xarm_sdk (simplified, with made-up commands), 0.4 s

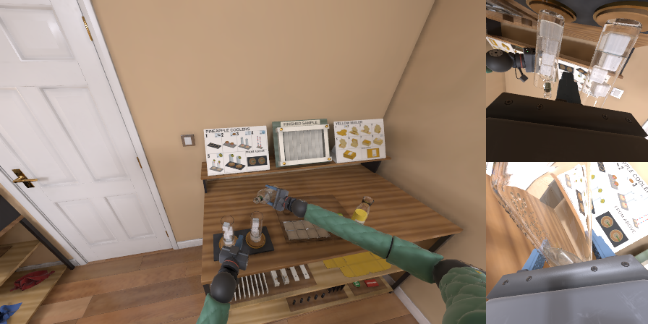R 813 -318 162, 82 57 -12, 35 -33 88, 75. L 589 -118 126, 87 -48 -14, 48 88 1, 0. Base. Camera 146 -28 802, 84 -19 -51, -22 -97 0
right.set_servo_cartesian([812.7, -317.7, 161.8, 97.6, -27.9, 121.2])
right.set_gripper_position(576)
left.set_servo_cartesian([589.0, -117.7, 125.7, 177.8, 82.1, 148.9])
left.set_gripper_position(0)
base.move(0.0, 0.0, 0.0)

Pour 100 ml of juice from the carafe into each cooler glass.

right.set_servo_cartesian([848.5, -244.7, 164.8, 103.8, -43.5, 117.5])
right.set_gripper_position(428)
left.set_servo_cartesian([589.6, -116.9, 125.5, 178.0, 82.1, 149.1])
left.set_gripper_position(2)
base.move(0.0, -0.1, 0.0)
